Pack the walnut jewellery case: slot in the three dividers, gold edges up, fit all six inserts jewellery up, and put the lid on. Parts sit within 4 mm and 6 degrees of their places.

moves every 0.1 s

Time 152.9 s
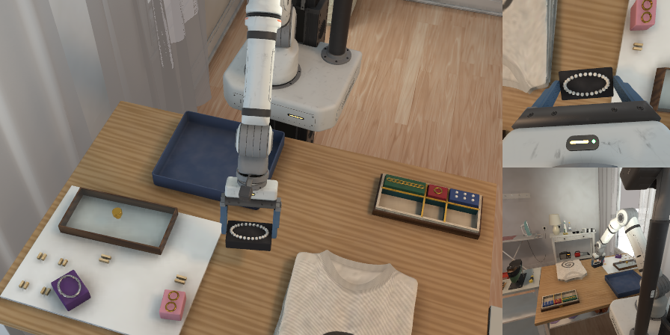C549 R500792455497594465400500509102e506672545

R562500524501504495500
R562500524501503496500
R562500524500503497500
R562500523500504497500
R562500524500504498500
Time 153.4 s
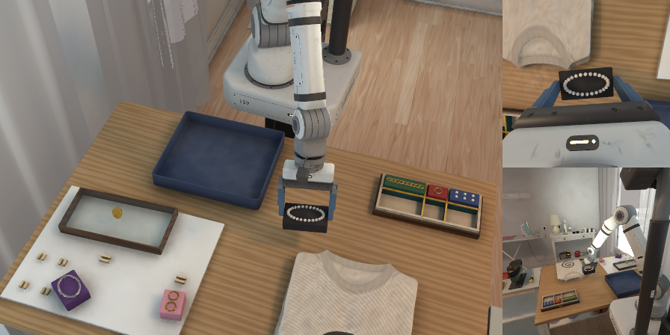C549 R532792468500594466401505515102e520668552

R561500523500504499500
R561500524499504501500
R561500523499504502500
R561500523499505502500
R560500523500505503500
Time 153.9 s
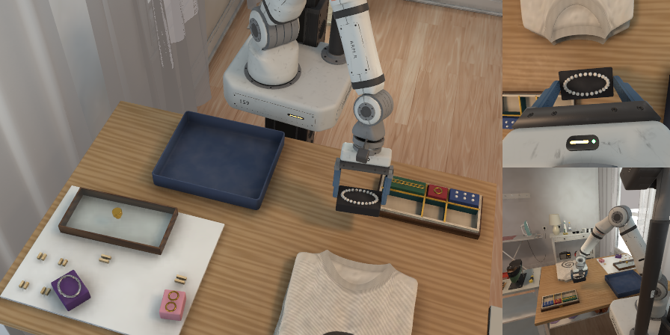C549 R561792480495594465402503521102e536668558

R559500523499505503500
R555505521499504502500
R547511519500503501500
R531516512500502500500
R515517505
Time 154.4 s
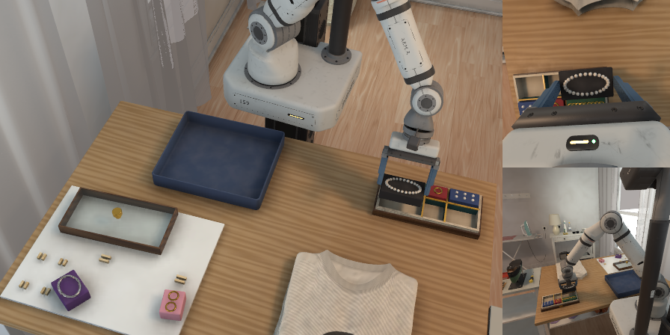C549 R590796492488593465404499529102e551673559

R504512501
hold
hold
hold
hold
R500500500
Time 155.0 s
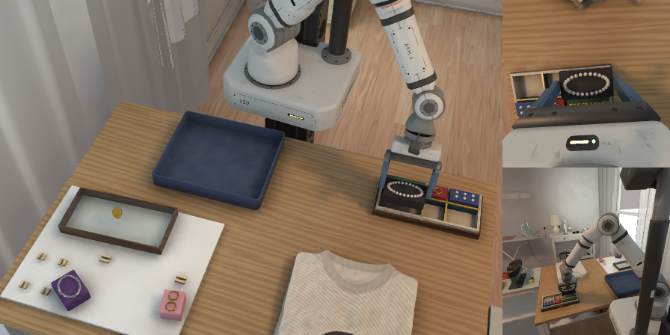C549 R591799492489593465404499529102e553675558

R500502501501500500500
R500505500502499500500
R499506500503499499500
R499505499503500499500
R500504499503500499500
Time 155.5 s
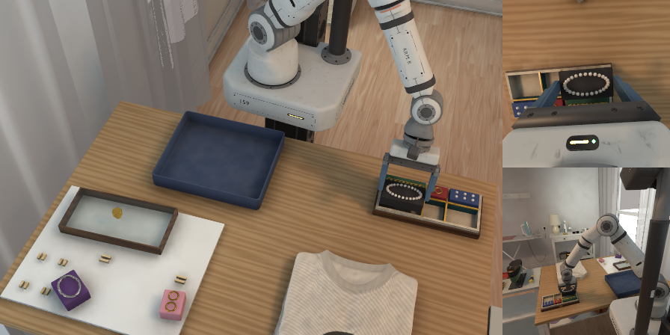C549 R591802492490594469404499529102e553676557

R500505500
R500505500502500499500
R500505500
R500503499
R499502500
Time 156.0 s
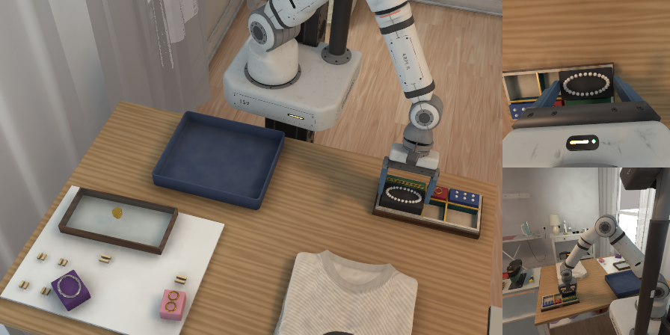C549 R591804492491595471404499528102e554677555

R499502500498500501500
R500503500497500501500
R501504501496500501500
R501505501496500501500
R501505501
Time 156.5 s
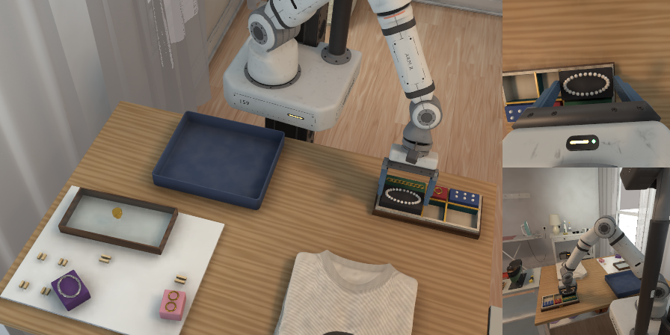C549 R591806492489593466404499528102e556678555

R500505501
R499506500
R500506500
R500504500
hold
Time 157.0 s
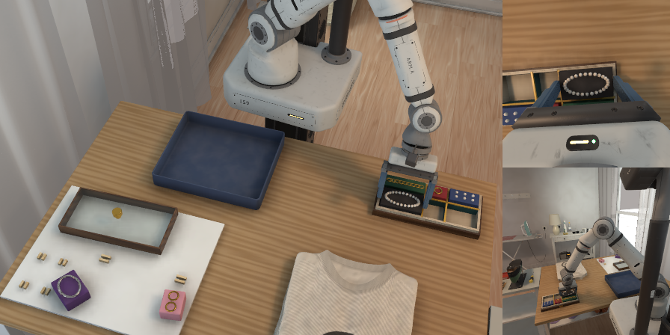C549 R591809492489593465404499528102e557679554

hold
hold
hold
R500500500500500500510
R500500500500500500506
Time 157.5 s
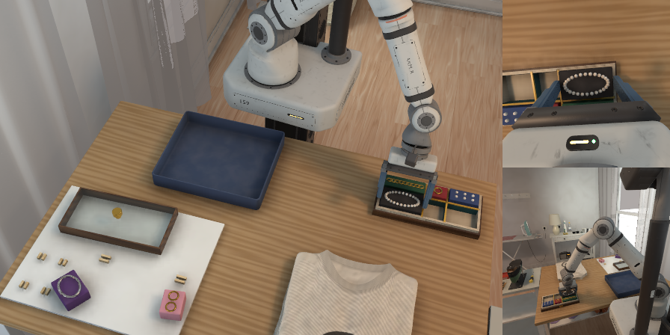C549 R591809492489593465404499528104e557679554

hold
hold
R500499500
R501491503
R502480507
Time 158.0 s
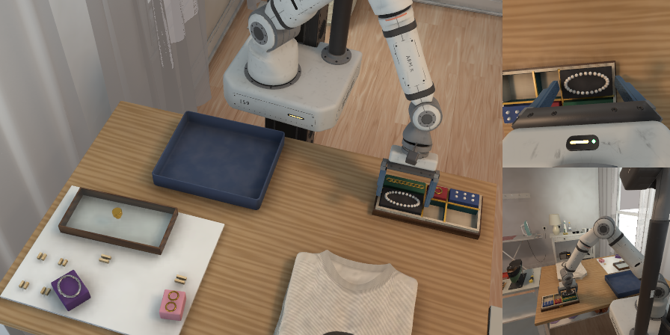C549 R591806493489593466404499529108e556679555

R487474505500501500500
R465476497500503499481
R446484488501505498500
R438491483501506496500
R436497481501506496500
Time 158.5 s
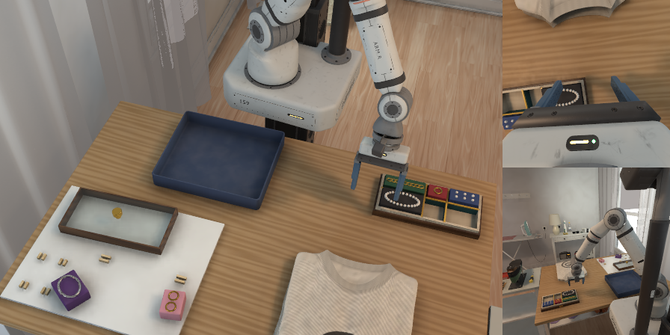C549 R568797488491594467407503535089e542670558

R436499480501505495500
R437500479501505495500
R436500479501505495500
R436499478500505496500
R436499478500505497500
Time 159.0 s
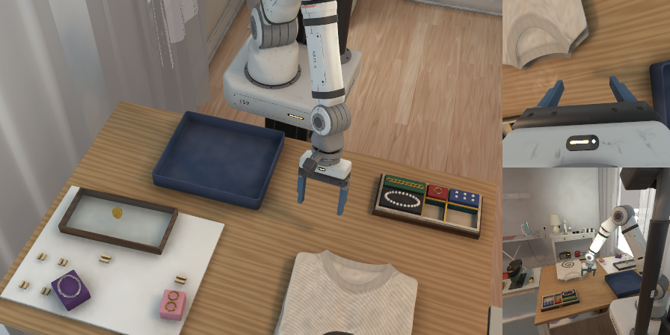C549 R535797477497595469411511544089e524668553

R436500478500505498500
R436500478499506498500
R436499479499506499500
R435499479499506501500
R435499478499506502500
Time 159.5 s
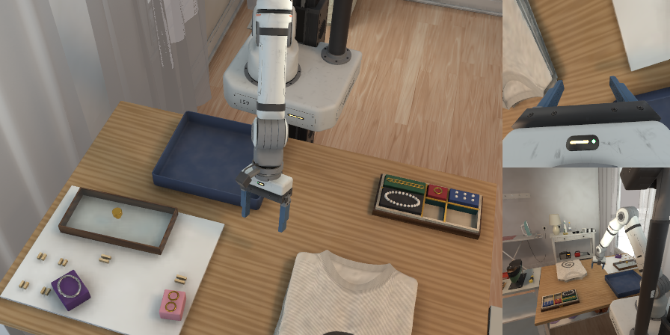C549 R501797465495595468416514553089e509671547

R434500478499506503500
R434499478500506504500
R434499478500506505500
R435500479500507505500
R434500479500507505500
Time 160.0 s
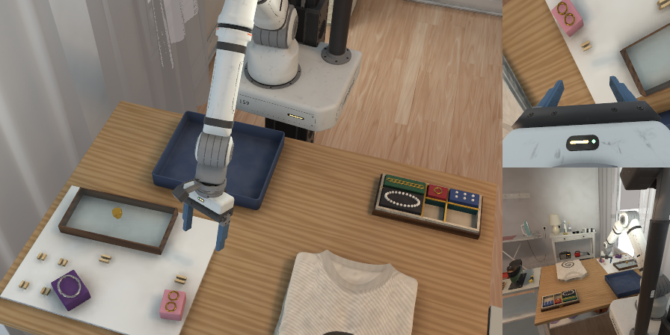C549 R470797454487594469422509561089e495678540

R434499478501507505500
R434499478501507505500
R434499479501507504500
R434499479501507504500
R435499478501506504500
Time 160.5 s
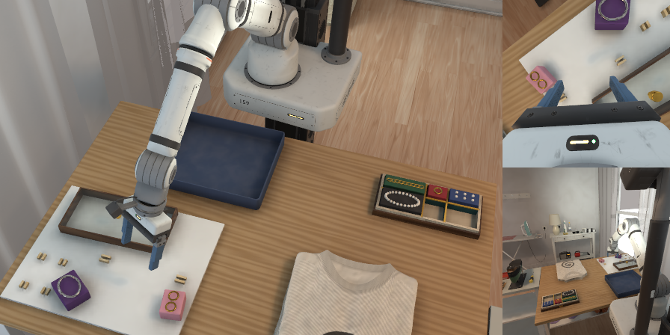C549 R432797442476593474430502571089e480691531

R435499478501506503500
R438499480500506502500
R442499481500506502500
R455499484500505502500
R469500489
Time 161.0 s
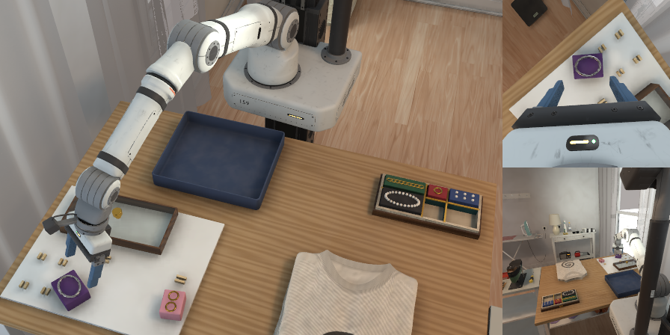C549 R403797432472593477437500578089e465712523

R484499494499502501500
R494499498
hold
hold
R500499500
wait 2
R500499500
hold
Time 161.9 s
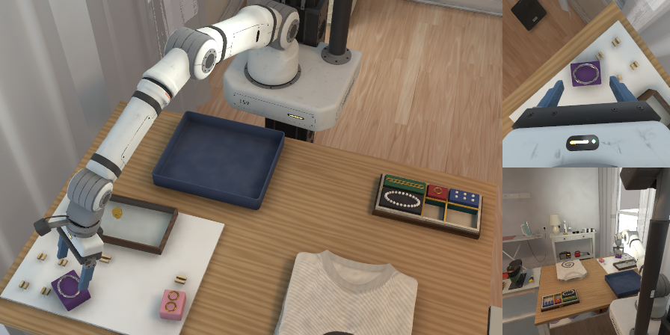C549 R401797431471593477438500579089e463717522

hold
R496512497500500500494
R493524493
R491530492
R492524494
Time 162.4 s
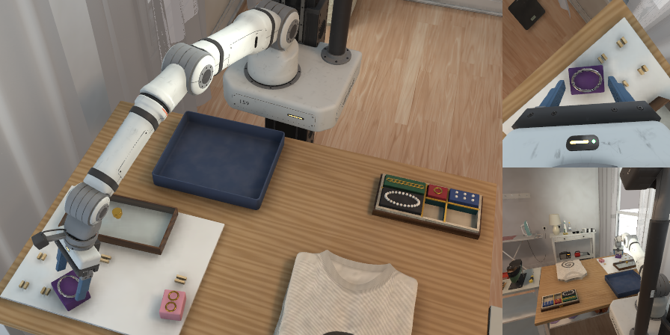C549 R398806428471593477438500579083e461725520

R495514497
R498506498500499500484
hold
hold
hold
R501497501
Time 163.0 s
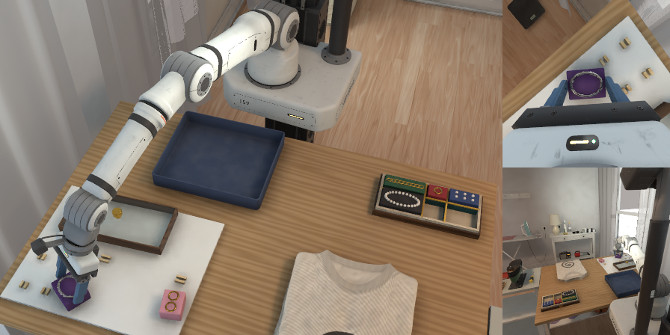C549 R397809427471593477437500578072e460730519

R503487501500500500494
R509475502
R528469506500498500500
R547471511500496500500
R561478514500495499500
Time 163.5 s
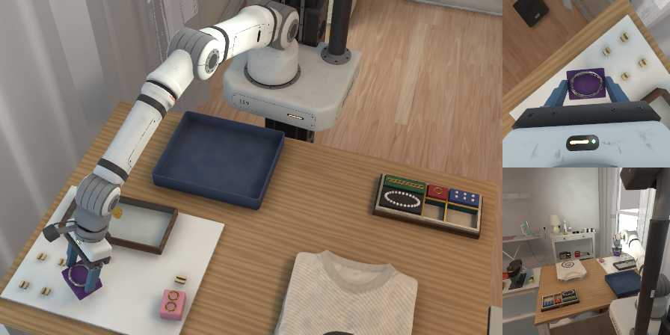C549 R408798430471593475435500576071e467713522

R566488515500495498500
R568495515500495498500
R569498515500494498500
R569499515499494497500
R568501515499494496500
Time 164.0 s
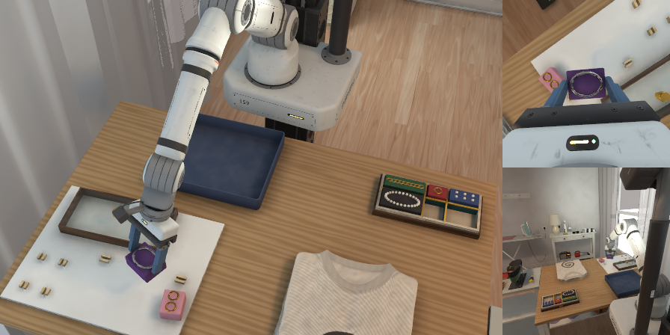C549 R443794438477593472428503569071e484690530

R568501515499494496500
R569501515499494496500
R569500515499494496500
R569500515500494496500
R569500515500494496500
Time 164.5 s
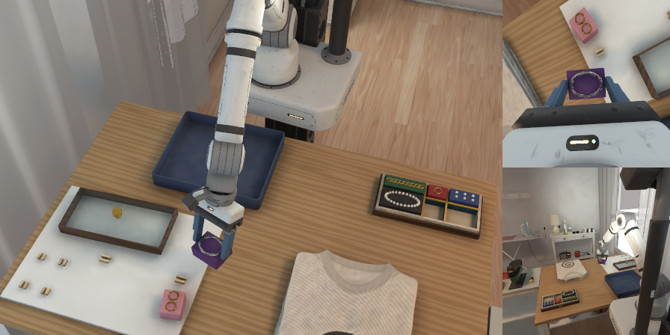C549 R479794446486594468422509561071e499679537

R569501515500494496500
R569500515500494496500
R569500515500495496500
R569500515501495497500
R569500515501494498500
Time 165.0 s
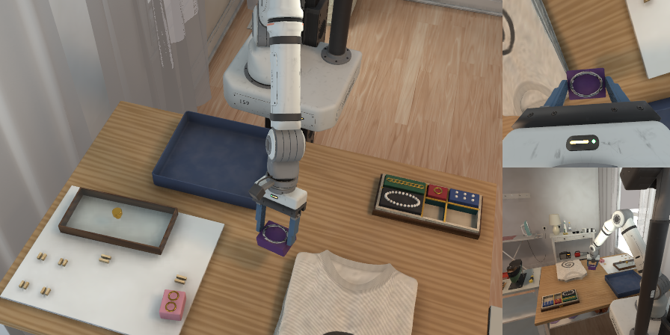C549 R515794455494594467417513553071e514674543

R568500515501494499500
R568500515501495500500
R568500515501495501500
R567500515501495501500
R567500515500495502500
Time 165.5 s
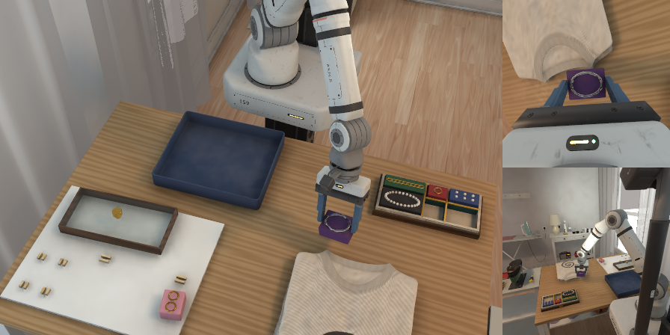C549 R551794464496595468412511545071e530673546

R567499515500495503500
R567499515500496504500
R566500514500496504500
R567500514499495504500
R567501515499495504500
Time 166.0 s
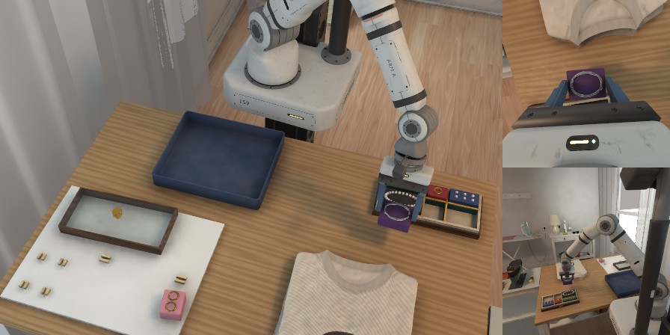C549 R586795472492594468408505538071e548678549

R567501515499495504500
R566503514499496503500
R562506513499496502500
R556508513499496502500
R542508510500497501500
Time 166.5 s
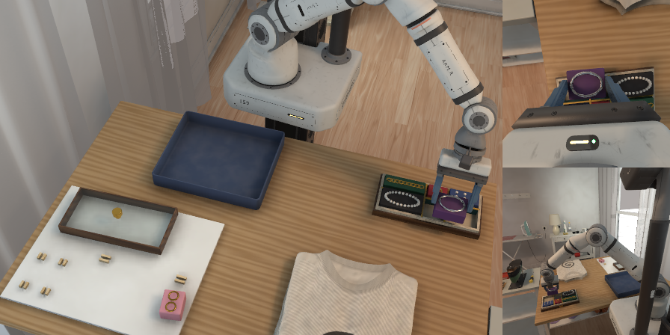C549 R616797479488593465405500531071e567689552

R528507506500498500500
R513505502
R504502501
hold
hold
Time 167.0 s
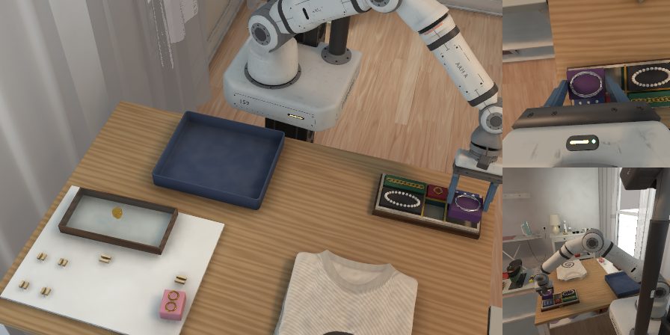C549 R626799482489593465404499529071e572693552

hold
hold
R500502500
R500504501501500499500
R500506501502500499500
R499505500503500499500
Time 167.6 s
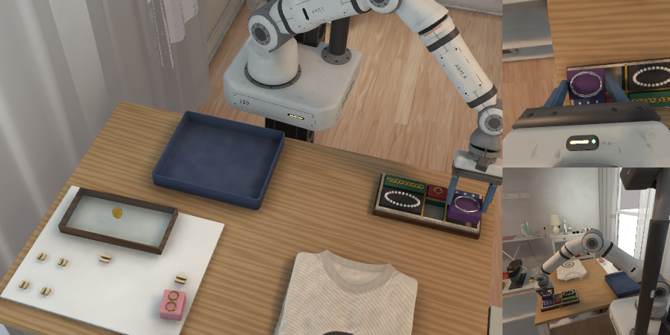C549 R626801482490594466404500529071e572693551

R500505499503499499500
R500505499502499499500
R500505500502500499500
R500505500
R500504499
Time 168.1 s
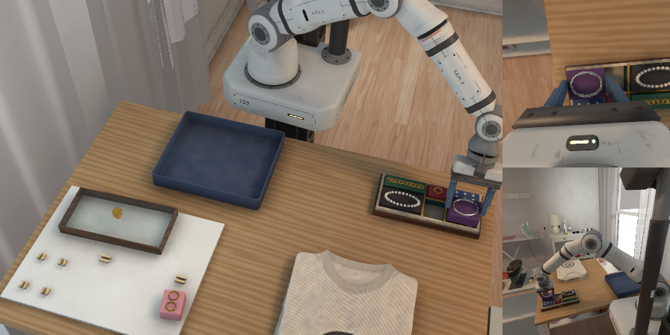C549 R626803482491595470404500529071e572695550

R499503499
R499502500499500501500
R500503501497500501500
R501504501496500501500
R501504501496500501500
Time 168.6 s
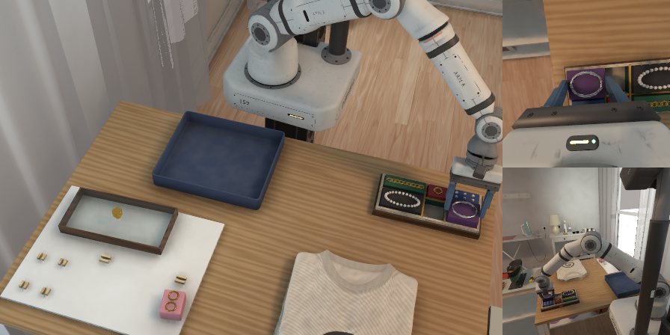C549 R626806482490594467404500529071e573695550

R500505501497500501500
R500505501
R500506500
R500506500
R500505500
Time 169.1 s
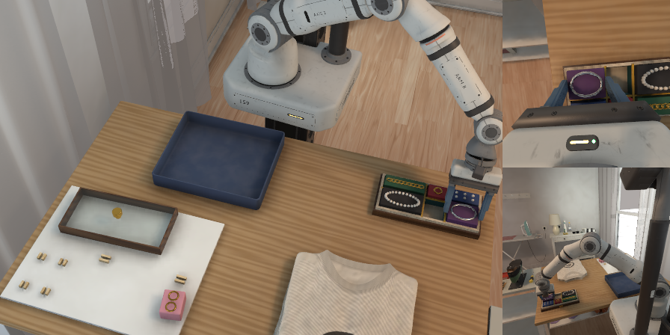C549 R626808482489593465404500529071e574697550

hold
hold
hold
R500499500500500500510
R500499500500500500506
hold
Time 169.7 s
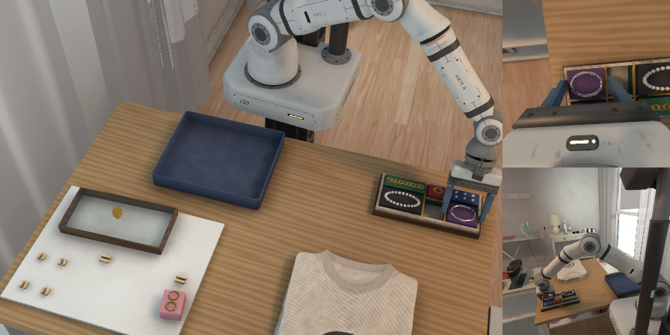C549 R626809482489593465404500529077e574697550

hold
R500494503
R501483507
R492475506
R473474499500499499500
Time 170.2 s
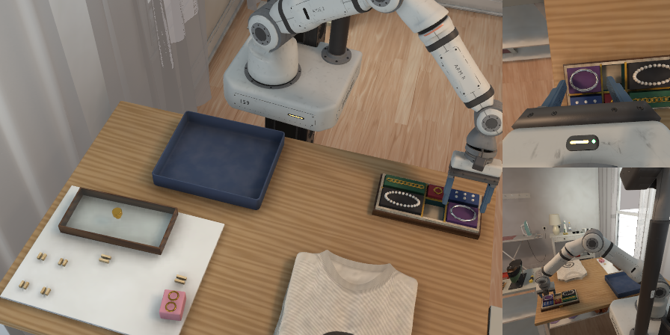C549 R624802484489593464404500528077e572693552

R453480490501499497486
R442488484501499496500
R439495481501499495500
R439498479502498494500
R439499478502498494500
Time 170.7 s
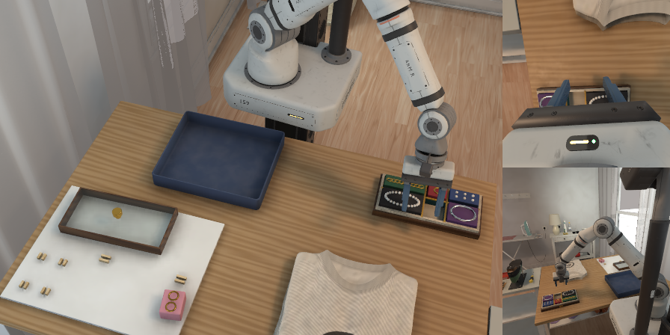C549 R594797474499594467404508526063e553680550

R438500478501498495500
R439500478500498495500
R438500478500499496500
R438500478
R438500478500499500500
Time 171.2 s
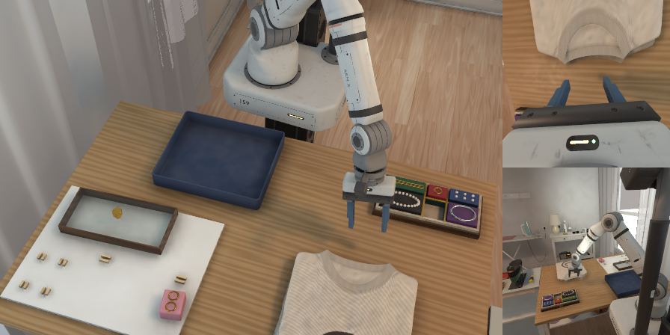C549 R565797463507594467404515524063e535676545

R437500478499499502500
R436499478499500503500
R437500478499500504500
R437500477499500505500
R436500477499500506500
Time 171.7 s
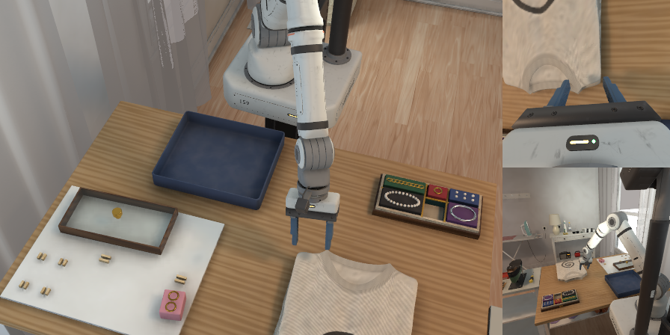C549 R528797449502594465403510523063e520677539

R436499478499500506500
R436499478499501506500
R436499477499501505500
R436499477499500504500
R436499478499500504500
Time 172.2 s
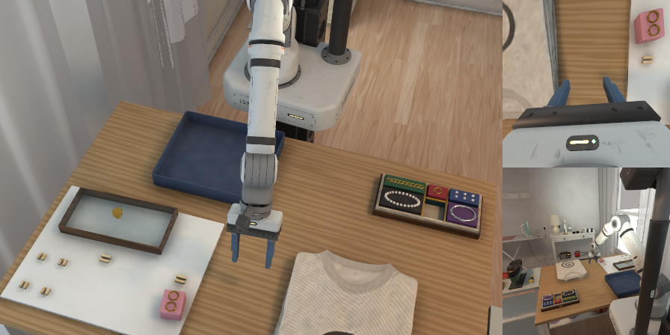C549 R498797438495593464403503523063e506683532

R437499478
R437499477500500502500
R439500478
R444500480
R454499484499499501500
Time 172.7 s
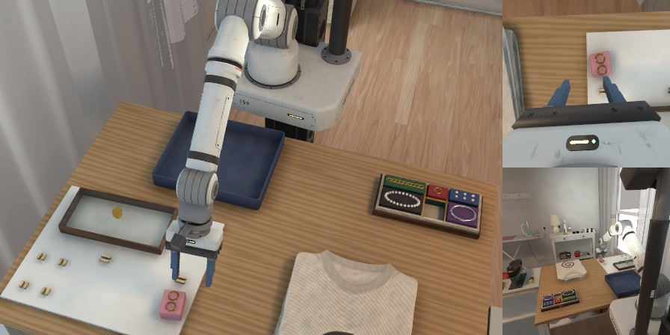C549 R464797425492593464403501523063e490693525

R467499489
R481499494
R493499497
hold
hold
hold
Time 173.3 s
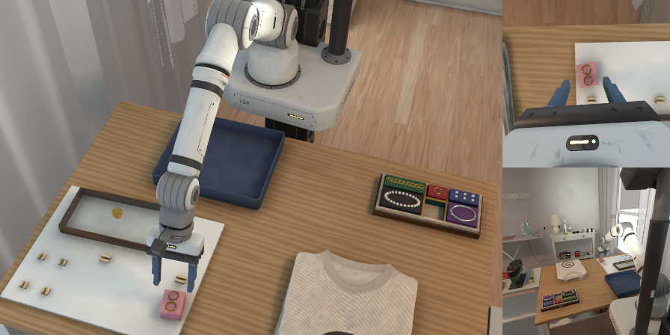C549 R457797423492593463402500522063e486698523

R497511497500495500494
R495523494500491500500
R495529491500493500500
R498524491500497500500
R500514494
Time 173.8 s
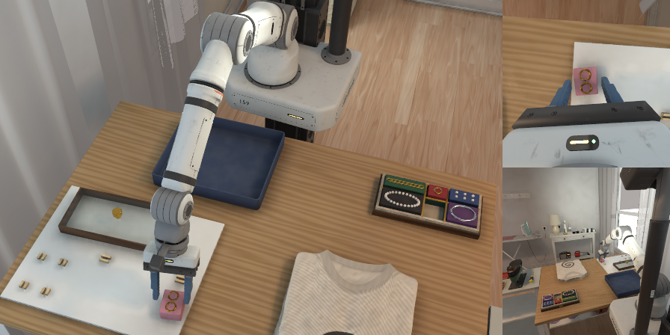C549 R455807420495593463401500513057e483706519

R500506498500500500484
hold
hold
hold
R500497500
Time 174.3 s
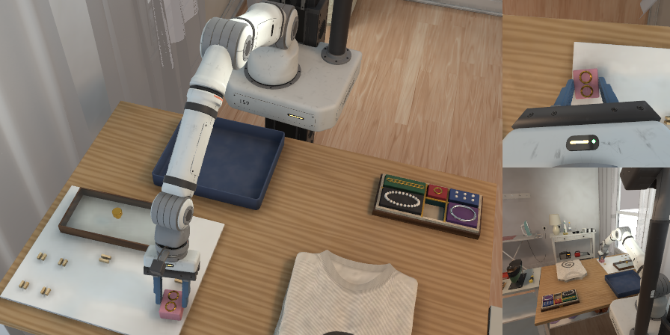C549 R455808419495593463401500513047e483707518

R501487500500500500494
R503474501
R510460505
R521454510
R538464516500501500500
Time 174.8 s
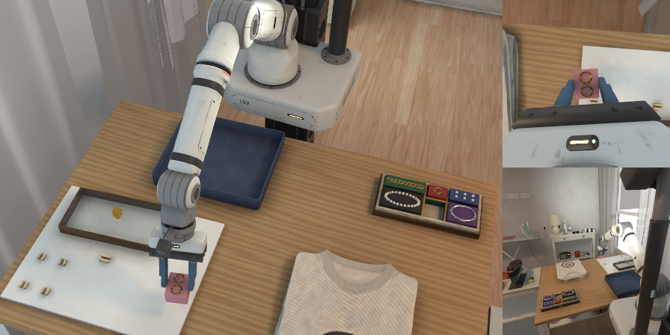C549 R461791422495593463401500513046e486697524

R552482522500502500500
R560495525501502500500
R561499526
R561500526501501499500
R562500526500502498500
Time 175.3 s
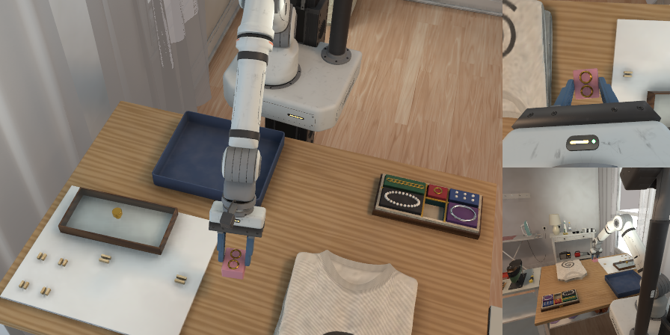C549 R492789435494593464401500516046e502682533

R563500526500502497500
R562500526501501496500
R562500526501500495500
R562500526501501495500
R562500526501501496500
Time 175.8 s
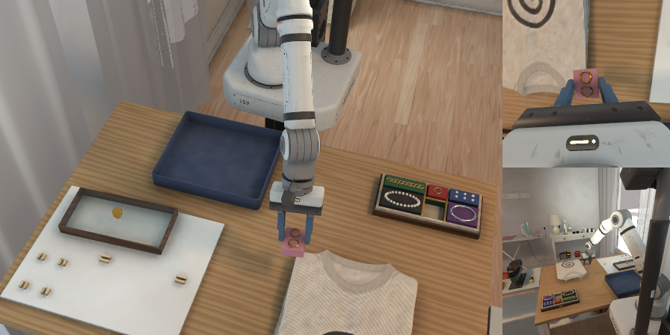C549 R522789448499593464402506519046e516675542

R562500526501501496500
R562500525501501497500
R562500525501501498500
R562500526501501499500
R561500526500502500500
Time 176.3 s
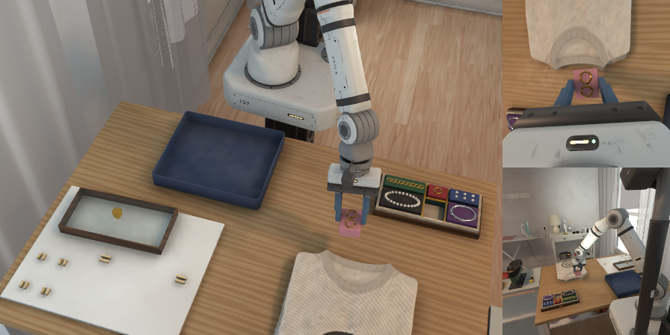C549 R557789463501594466403509521046e529672549

R560499526500502501500
R560500525500502503500
R560500525499503504500
R561499525499503504500
R560499525499503504500
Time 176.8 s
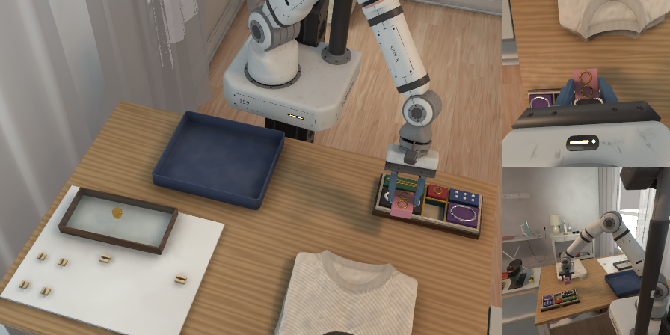C549 R589789477493593465403503526046e546673555

R559501524499502503500
R552511522500502502500
R542520518500502501500
R525524510
R511521504
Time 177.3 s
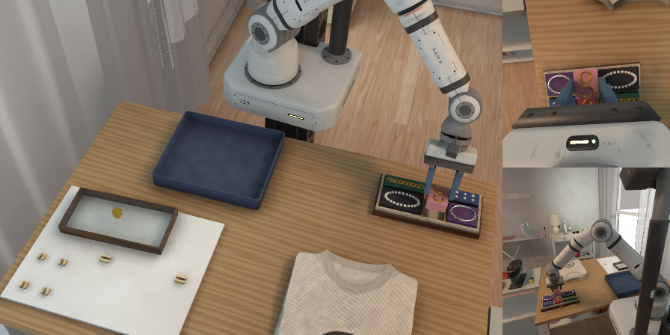C549 R610796487489593464404499529046e562681556

R502513501
hold
hold
hold
R500500500
R500502500501500500500
